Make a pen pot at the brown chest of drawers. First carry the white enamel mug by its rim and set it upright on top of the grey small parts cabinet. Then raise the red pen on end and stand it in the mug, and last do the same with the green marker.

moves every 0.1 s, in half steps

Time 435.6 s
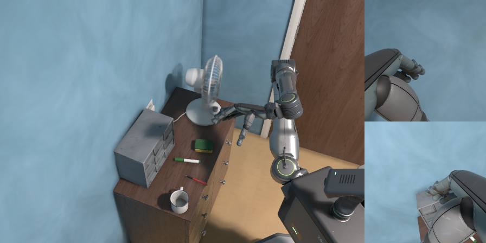C550 R538762459435558451438497579114t518487647i525624648m505625649r485625645l467623622e607762541 L483742329444522580579544543114t518513647i525376648m505376649r485375645l467377622e554823278

R503498498 L503498498
R503496498 L503496498
R503490498e496492500 L503490498e498494501
R504482500e493484500 L504482500e499486503
R504474500e491474501 L504474500e499478503
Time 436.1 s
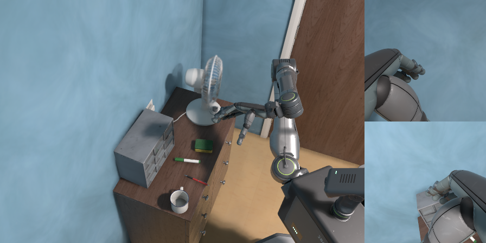C550 R538760459435558451438497579114t518487647i525624648m505625649r485625645l467623622e607761541 L483740330444522580579543543114t518513647i525376648m505376649r485375645l467377622e554822278

R504466500e493466500 L504466500e499470503
R503458498e494456499 L503458498e500462500
R503448498e497450499 L503450498e500454500
R503440498e505444497 L503442498e498446501
R503436498e511442495 L503436498e498440501
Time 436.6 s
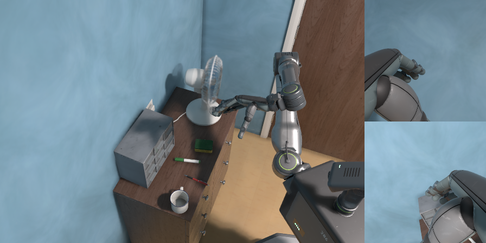C550 R538750459435558451438497579114t518487647i525624648m505625649r485625645l467623622e608752541 L482730330444522580579543543114t518513647i525376648m505376649r485375645l467377622e554813278

R503440498e509444495 L503438498e498442501
R503446498e502448499 L506444499e498448501
R504452500e493452500 L504452500e501456502
R503452498e491452501 L503452498e501456502
R503450498e493450500 L503450498e501454502
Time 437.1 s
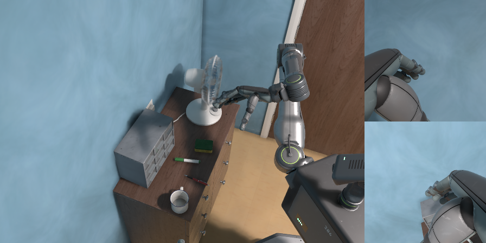C550 R538738459435558451438497579114t518487647i525624648m505625649r485625645l467623622e609740540 L482718330444522580579543543114t518513647i525376648m505376649r485375645l467377622e554801278

R503448498e497448499 L503446498e500450500
R506448499e496450500 L506448499e498452501
R506446499e496448500 L504448500e499452503
R504444500e496446500 L504446500e499450503
R502446499e493446500 L503446498e499450503
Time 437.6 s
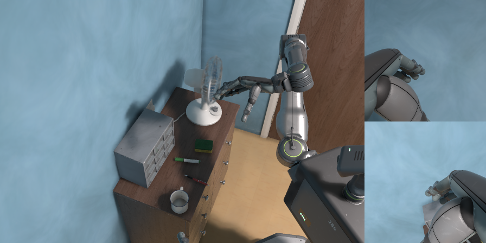C550 R538727459435558451438497579114t518487647i525624648m505625649r485625645l467623622e610729540 L483707330444522580579543543114t518513647i525376648m505376649r485375645l467377622e554789278

R503450498e491448501 L503448498e500452500
R503448498e493448500 L503446498e500450500
R503448498e496448500 L503448498e498452501
R503448498e496450500 L504448500e498452501
R504450500e496450500 L506450499e500454500
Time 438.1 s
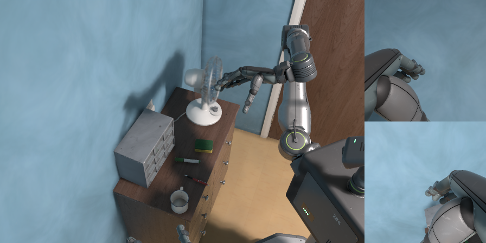C550 R538717459435558451438497579114t518487647i525624648m505625649r485625645l467623622e610718540 L482697330444522580579543543114t518513647i525376648m505376649r485375645l467377622e554778278

R504450500e496450500 L506450499e500454500
R504450500e493450500 L503452498e500456500
R505452497e491450501 L503452498e501456502
R505450497e491448501 L503450498e499454503
R503446498e493446500 L503446498e499450503
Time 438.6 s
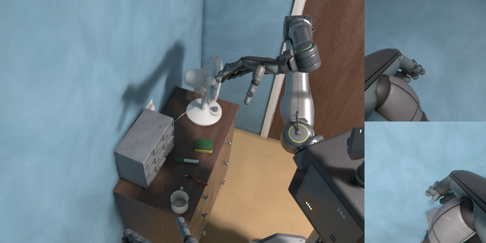C550 R538705459435558451438497579114t518487647i525624648m505625649r485625645l467623622e609707540 L482685330444522580579543543114t518513647i525376648m505376649r485375645l467377622e554767278

R503444498e494446499 L503444498e498448501
R503446498e494448499 L506446499e498450501
R504448500e496448500 L506448499e500452500
R504450500e494450499 L506450499e498454501
R504450500e494450499 L503450498e499454503
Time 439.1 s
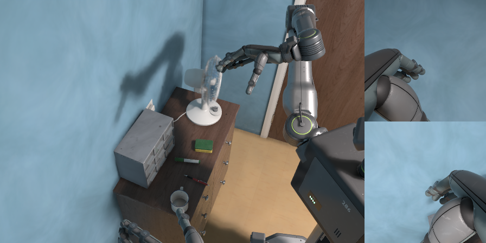C550 R538693459435558451438497579114t518487647i525624648m505625649r485625645l467623622e609696540 L483673330444522580579543543114t518513647i525376648m505376649r485375645l467377622e554756278

R505450497e496450500 L503450498e499454503
R505448497e496448500 L503448498e499450503
R505448497e493448500 L504446500e499450503
R504448500e493448500 L506448499e499452503
R504450500e491450501 L506450499e499454503
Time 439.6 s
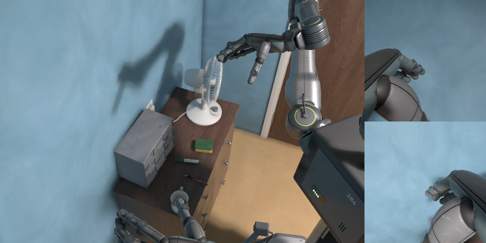C550 R538682459435558451438497579114t518487647i525624648m505625649r485625645l467623622e610684540 L483662330444522580579543543114t518513647i525376648m505376649r485375645l467377622e554745278

R503454498e487452501 L503454498e501458502
R503458498e477454505 L503460498e501462502
R503466498e477462505 L503468498e501470502
R503476498e483474503 L503476498
R503486498e491484501 L503486498
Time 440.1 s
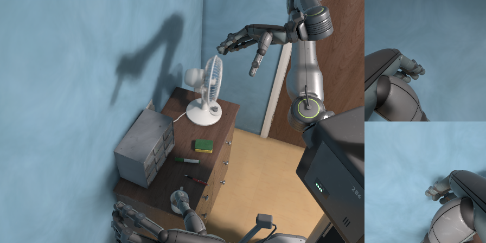C550 R538675459435558451438497579114t518487647i525624648m505625649r485625645l467623622e607676541 L482655330444522580579543543114t518513647i525376648m505376649r485375645l467377622e554737278

hold
L506494499
hold
hold
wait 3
R500498493499498498500
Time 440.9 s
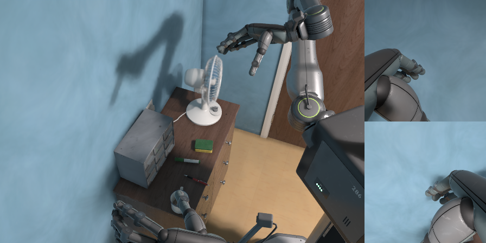C550 R538675459435558451438497579114t518487647i525624648m505625649r485625645l467623622e607675541 L482655330444522580579543543114t518513647i525376648m505376649r485375645l467377622e554736278

R495502484498494497500
R486508473496490493500
R477514462494486490500
R471520452492482486500
R466526444490478483500
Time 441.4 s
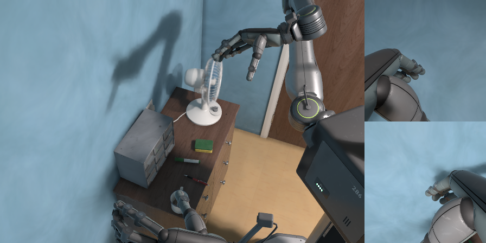C550 R534677453443560444432504573114t518487647i525624648m505625649r485625645l467623622e600674541 L483655330444522580579543543114t518513647i525376648m505376649r485375645l467377622e554736278

R463532436486476481500
R462538430482474478500
R461542425480472475500
R462546422476472472500
R463548424474472469500
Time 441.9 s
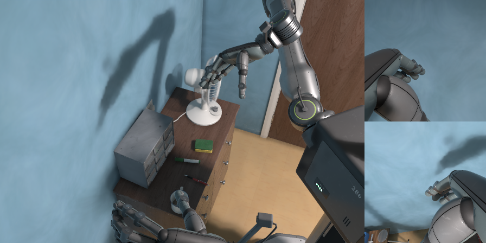C550 R526686437467559426422526556114t518487647i525624648m505625649r485625645l467623622e582675539 L482655330444522580579543543114t518513647i525376648m505376649r485375645l467377622e554736278

R466550425471474468500e387550492
R469550427468476468500e393556490
R472550431468480468500e409562490
R476548437467482469500e415566491
R478544445468484470500e425570492
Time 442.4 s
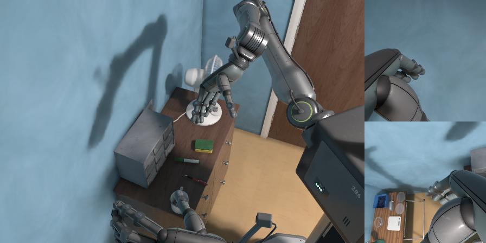C550 R519697420495544410424557532114t518487647i525624648m505625649r485625645l467623622e560687538 L482655330444522580579543543114t518513647i525376648m505376649r485375645l467377622e554736278

R481540453471488471500e436574492
R483536461472490473500e445570494
R486532469475494475500
R488526477478496479500
R491520482482498483500
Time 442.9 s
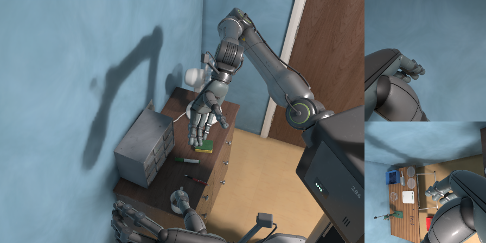C550 R515704411509525403435575513114t518487647i525624648m505625649r485625645l467623622e549700536 L482655330444522580579543543114t518513647i525376648m505376649r485375645l467377622e554736278

R494514487485498488500
R499508491490498492500
hold
R504500500
hold
hold
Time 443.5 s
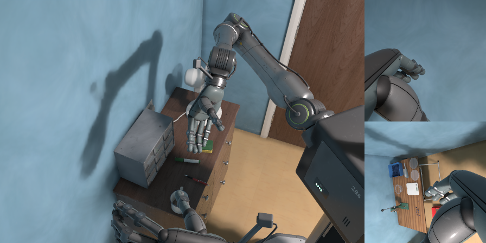C550 R513707409512515402441581505114t518487647i525624648m505625649r485625645l467623622e547705536 L483654330444522580579543543114t518513647i525376648m505376649r485375645l467377622e554736278

hold
hold
R507498500
R510496501
hold
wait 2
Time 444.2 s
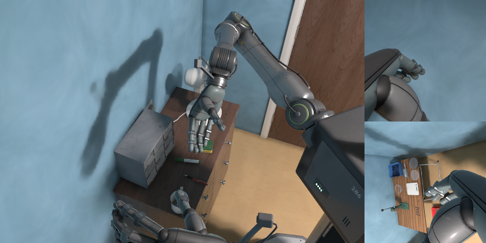C550 R514706409512515402441581505114t518487647i525624648m505625649r485625645l467623622e548703537 L483654330444522580579543543114t518513647i525376648m505376649r485375645l467377622e554736278

hold
hold
R504508510504508491500t500503501i500497501m500497500r500497500l500498501
R504520518506516480500t500506501i500494501m500493500r500493500l500495503
R505532527510526466500t500509501i500491501m500491500r500491500l500493503
R505538532512532458500t500510500i500490500m500490500r500490500l500493503
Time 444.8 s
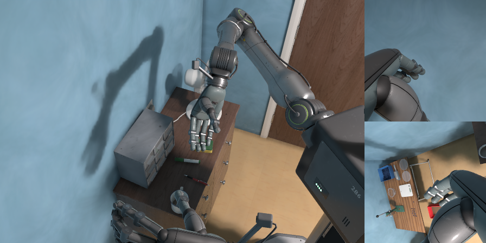C550 R513711412504518402454588514102t518496648i525615650m505616649r485617645l467616626e551700538 L482654330444522580579543543114t518513647i525376648m505376649r485375645l467377622e554736278

R505546539512538450500t500510500i500490500m500490500r500490500l500494503
R503550540513540448500t500510500i500490500m500489500r500490500l500495503
R503554543512542446500t500510500i500490500m500489500r500490500l501493503
R506554544512544446500t500511500i500491500m500489500r500489500l501492502
R506556544510546447500t500510500i500491500m500490500r500489500l500491501
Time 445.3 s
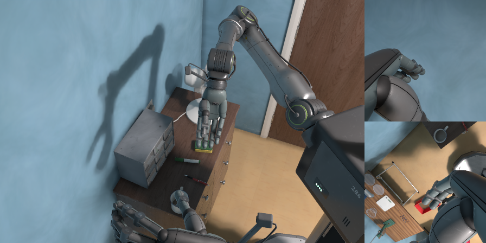C550 R512723421482529406500596529069t518512648i525599650m505599649r485599645l468605630e553698538 L482655330444522580579543543114t518513647i525376648m505376649r485375645l467377622e554736278

R509556541510546447500t500510500i500490500m500490500r500489500l500491500
R508556540508546448500t500509500i500489500m500489500r500490500l500491500
R508556540508546448500t500509500i500489500m500489500r500490500l500490500
R507558538505546447500t500509500m500495500r500495500l500490500
R506558536504546449500t500508500i500494500m500495500r500495500l500490500
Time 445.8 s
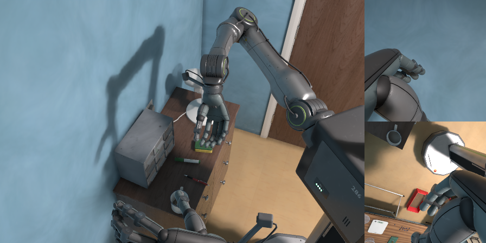C550 R511737429465544418548584524040t518526648i525584650m505585649r485585645l467589630e554700539 L482655330444522580579543543114t518513647i525376648m505376649r485375645l467377622e554736278

R508556535502546450500t500503500m500496500r500496500l500495500
R506556534502546450500i500497500m500499500l500497500
R507556531499548449500t500506499i500496499m500498500
R503556528496548448500t500502500i500500499m500499500
R501556528495550449500
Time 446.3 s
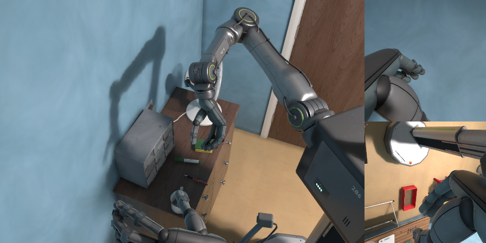C550 R511749436458558430579561502030t518532648i525579649m505581649r485581645l467584630e556702541 L483654330444522580579543543114t518513647i525376648m505376649r485375645l467377622e554736278

R500556526493550450500i500502500
R499558524492550453500
R497558523491550454500
R497558523489550455500
R496558524487552456500
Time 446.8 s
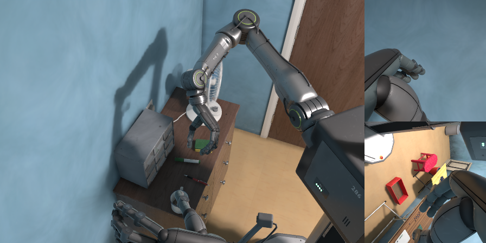C550 R509764441457570443590527465032t518531648i525581649m505581649r485581645l467584630e559705543 L482655330444522580579543543114t518513647i525376648m505376649r485375645l467377622e554736278

R496558521486552457500
R496558521484554458500
R498560520482554459500
R498560520480554460500
R500558519479554461500
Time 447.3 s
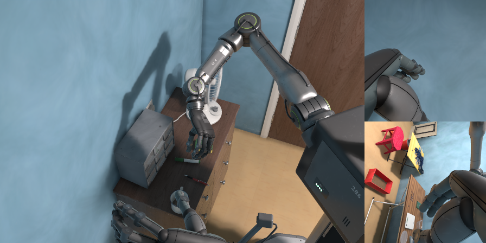C550 R507778446459577451571492430032t518531648i525581649m505581649r485581645l467584630e563711546 L482655330444522580579543543114t518513647i525376648m505376649r485375645l467377622e554736278

R500556519477554462500
R499554522478554464500
R499554522476556465500
R500554523476556468500
R500554523476556468500
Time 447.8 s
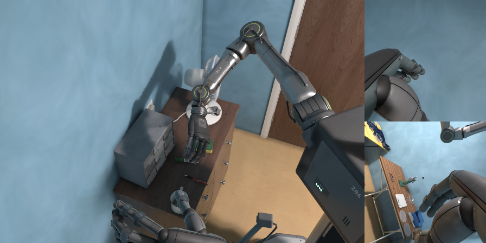C550 R506793451461579453524460412032t518531648i525581649m505581649r485581645l467584630e572724550 L482655330444522580579543543114t518513647i525376648m505376649r485375645l467377622e554736278

R501552525474556469500
R501550525474556469500
R501550525475556471500
R502546522477552474500
R503540520479546478500
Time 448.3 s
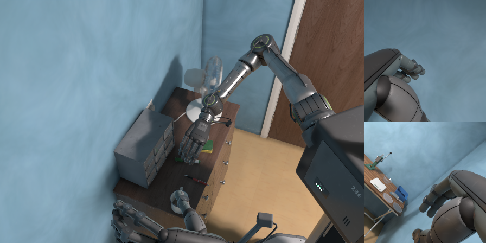C550 R505805456460579455477443421032t518531648i525581649m505581649r485581645l467584630e587742553 L483654330444522580579543543114t518513647i525376648m505376649r485375645l467377622e554736278

R503534517482538483500
R504528514484532486500
R505526511487528487500
R504522510487526487500
R504520510488524488500
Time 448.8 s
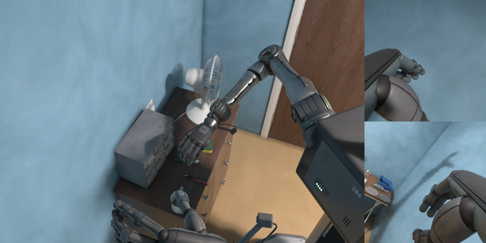C550 R505812459458579455452439437032t518531648i525581649m505581649r485581645l467584630e597755552 L482655330444522580579543543114t518513647i525376648m505376649r485375645l467377622e554736278

R504520510488524488500
R504518507489522490500
R503514505492516491500
R503506505494510494500
R502504503498508497500
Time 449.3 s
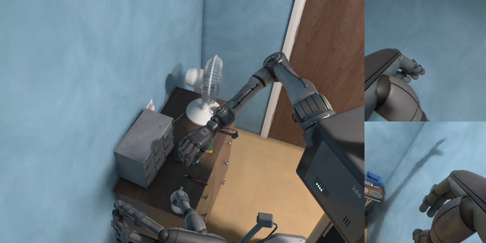C550 R504816460458579455440439448032t518531648i525581649m505581649r485581645l467584630e603764550 L483654330444522580579543543114t518513647i525376648m505376649r485375645l467377622e554736278

R504502502498506497500
R506502501498506497500
R507502503498506497500
R505502504498506497500
R505502504496508498500
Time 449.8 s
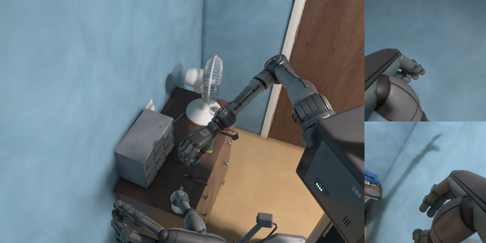C550 R505818460458579456437439452032t518531648i525581649m505581649r485581645l467584630e605766549 L482655330444522580579543543114t518513647i525376648m505376649r485375645l467377622e554736278

R503508505492512495500
R503514505490518492500
R501520506488522488500
R501522506487522487500
R501524506486524485500
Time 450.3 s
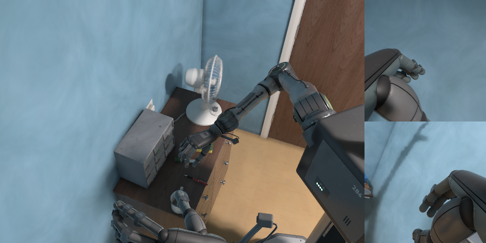C550 R504822461458579455427441466032t518531648i525581649m505581649r485581645l467584630e610774545 L483655330444522580579543543114t518513647i525376648m505376649r485375645l467377622e554736278

R500528504487528482500
R499534506485532479500
R498544504481538477500
R494554506478544471500
R490562504476550468500
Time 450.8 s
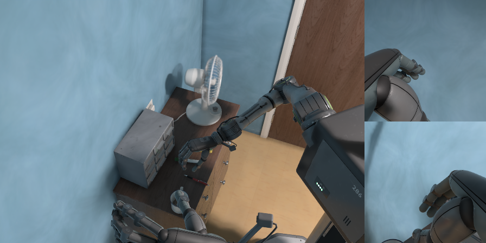C550 R503833463460580455411454499032t518531648i525581649m505581649r485581645l467584630e617787537 L483654330444522580579543543114t518513647i525376648m505376649r485375645l467377622e554736278

R488566503474552465500
R488568500474554465500
R488570500475554464500
R486570497475554464500
R485568495479550466500
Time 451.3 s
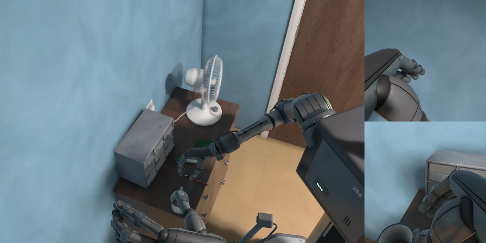C550 R499849463463581454411484543032t518531648i525581649m505581649r485581645l467584630e619805520 L482655330444522580579543543114t518513647i525376648m505376649r485375645l467377622e554736278

R482562490482544471500
R478556488487534480500
R477546486492522486500
R485526491498512492500
hold
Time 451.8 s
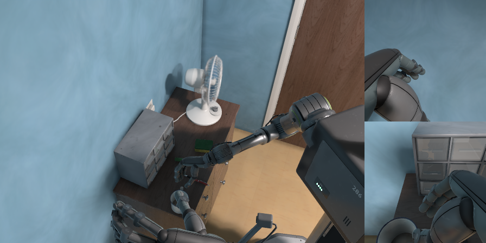C550 R495859461464582455421500561032t518531648i525581649m505581649r485581645l467584630e614816507 L482655329444522580579543543114t518513647i525376648m505376649r485375645l467377622e554736278

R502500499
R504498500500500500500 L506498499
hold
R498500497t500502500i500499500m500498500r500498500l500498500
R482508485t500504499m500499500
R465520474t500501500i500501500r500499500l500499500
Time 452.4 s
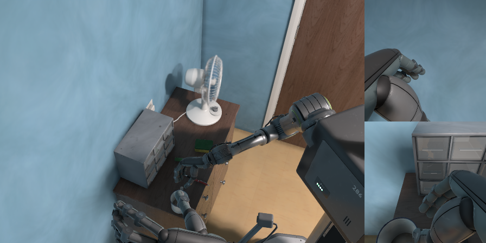C550 R494860460465582455421500562029t518532648i525580649m505579649r485580645l467583630e612816505 L483655330444522580579543543114t518513647i525376648m505376649r485375645l467377622e554736278

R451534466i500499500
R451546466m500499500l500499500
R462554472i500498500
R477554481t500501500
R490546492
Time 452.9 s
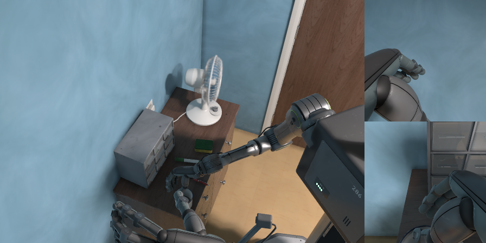C550 R484871454465582455421500561029t518532648i525579649m505579649r485580645l467582630e605823495 L482655329444522580579543543114t518513647i525376648m505376649r485375645l467377622e554736278

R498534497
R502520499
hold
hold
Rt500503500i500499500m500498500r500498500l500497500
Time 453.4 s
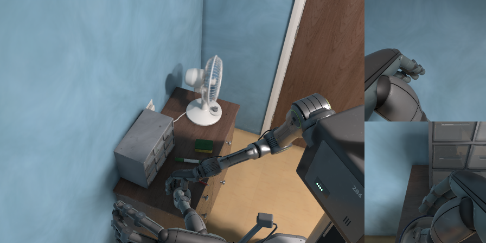C550 R484876454465582455421500562028t518533648i525579649m505579649r485580645l467582630e605824492 L483655330444522580579543543114t518513647i525376648m505376649r485375645l467377622e554736278

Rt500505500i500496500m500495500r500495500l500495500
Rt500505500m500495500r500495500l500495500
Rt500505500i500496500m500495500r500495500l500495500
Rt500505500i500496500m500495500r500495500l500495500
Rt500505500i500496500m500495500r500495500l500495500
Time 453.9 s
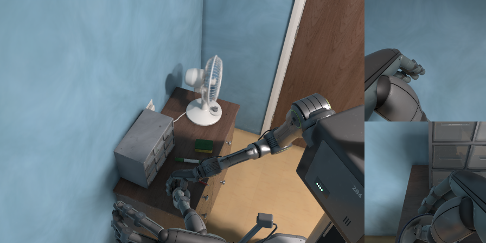C550 R484876454465582455421500562015t518539648i525573649m505571649r485573645l467574630e605824492 L483655330444522580579543543114t518513647i525376648m505376649r485375645l467377622e554736278

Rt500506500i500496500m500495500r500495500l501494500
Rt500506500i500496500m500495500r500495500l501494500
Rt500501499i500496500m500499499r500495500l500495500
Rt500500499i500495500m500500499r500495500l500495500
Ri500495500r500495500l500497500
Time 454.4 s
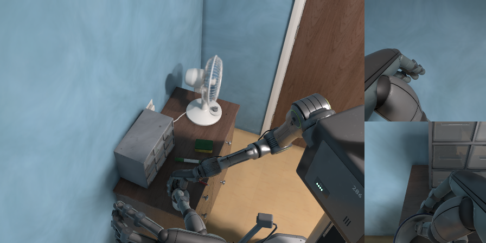C550 R484876454465582455421500562006t518544648i525567649m505567649r485565645l467566630e605824492 L482655330444522580579543543114t518513647i525376648m505376649r485375645l467377622e554736278

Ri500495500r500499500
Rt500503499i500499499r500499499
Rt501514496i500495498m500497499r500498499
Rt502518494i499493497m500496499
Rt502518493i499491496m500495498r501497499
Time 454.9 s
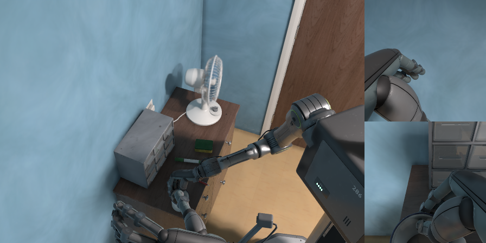C550 R484876454465582455421500562000t518547647i525563649m505567648r485562645l467564630e605824492 L482655330444522580579543543114t518513647i525376648m505376649r485375645l467377622e554736278

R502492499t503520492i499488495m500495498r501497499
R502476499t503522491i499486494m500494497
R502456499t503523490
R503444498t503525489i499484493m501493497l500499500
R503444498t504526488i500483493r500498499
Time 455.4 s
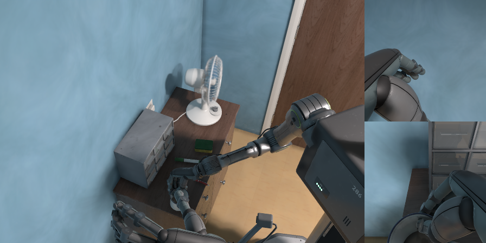C550 R484871454464582455421500562000t517549647i524563648m504565648r486560644l467564630e604823494 L482655330444522580579543543114t518513647i525376648m505376649r485375645l467377622e554736278

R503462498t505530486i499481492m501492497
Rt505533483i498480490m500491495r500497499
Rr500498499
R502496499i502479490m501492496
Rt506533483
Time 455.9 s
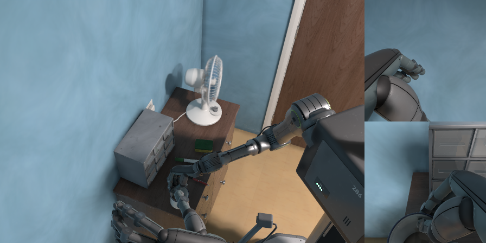C550 R484866454465582455421500562000t517549646i524562649m505565648r485559643l467563630e604822496 L482655330444522580579543543114t518513647i525376648m505376649r485375645l467377622e554736278

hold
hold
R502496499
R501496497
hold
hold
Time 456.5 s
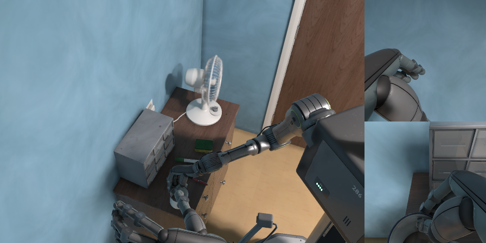C550 R483866453464582455421500562000t518549646i525562649m506565648r485559643l467563630e603822496 L482655330444522580579543543114t518513647i525376648m505376649r485375645l467377622e554736278

hold
R502474503
R499450510498502501500
R496422524498508501500
R491408539496514500500m500491496r500500501
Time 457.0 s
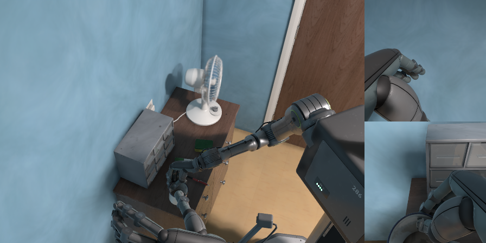C550 R483859455463582455422500563000t518549646i525562649m506565648r485559643l467563630e602820500 L482655329444522580579543543114t518513647i525376648m505376649r485375645l467377622e554736278

R486396551497522499500
R482390558498528501500
R480386564500534500500r500497499
R480386566500536500500
R480388566502538499500
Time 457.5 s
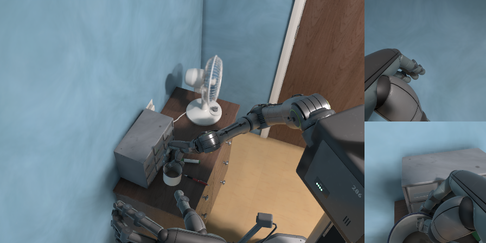C550 R478833470453581464440501580000t518549646i525562649m505565648r485558644l467563630e590808516 L482655330444522580579543543114t518513647i525376648m505376649r485375645l467377622e554736278

R478390567502538499500m500491495r501500500
R476392571500540500500
R473396575500542500500
R466408582500544500500t505533484r500498499
R458422589502544499500
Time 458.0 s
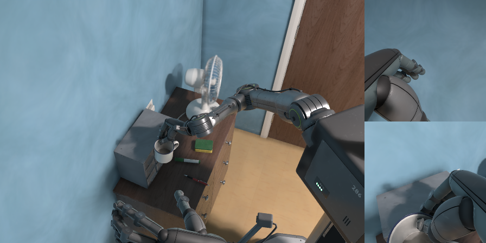C550 R472813486445581478465501593000t518549647i525562649m505565648r486559644l467563630e573789529 L482655330444522580579543543114t518513647i525376648m505376649r485375645l467377622e554736278

R446444596502542499500
R438466601502536499500
R435488601500530500500i498478489
R438502599501524502500
R449510590499518503500
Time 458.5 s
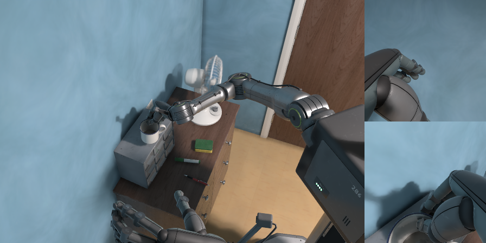C550 R457807511442581494492501600000t518549647i525562649m505564648r485559644l467563630e562776533 L482655330444522580579543543114t518513647i525376648m505376649r485375645l467377622e554736278

R459516579499512503500
R471518560499508503500
R481518545
R491510524
R499504510
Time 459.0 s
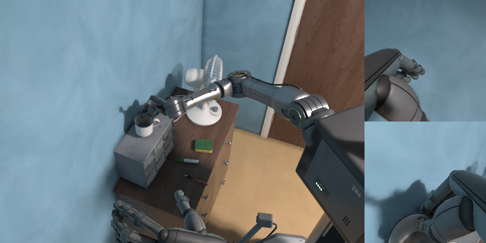C550 R451811522441580497496502600000t518549647i525562649m505564648r485558644l467563630e561774534 L482655330444522580579543543114t518513647i525376648m505376649r485375645l467377622e554736278

R503498501
hold
hold
R503510498497500495500
R502522499495500489500
R502528499495500489500
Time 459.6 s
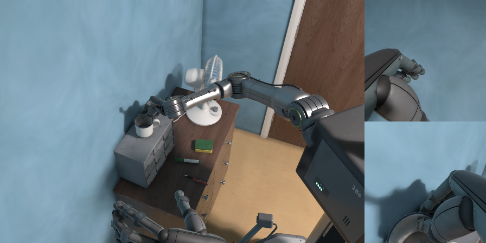C550 R451813522443582496496503600000t518549647i525562649m505564648r485558644l467563630e561775533 L483655330444522580579543543114t518513647i525376648m505376649r485375645l467377622e554736278

R502524496495500491500
R503520498
R503514498t504525489i499483492m501494497r500499500
R504506500t501509497i500494498m500498499r500499500
Rt500499500i499500500m499500500r500501500
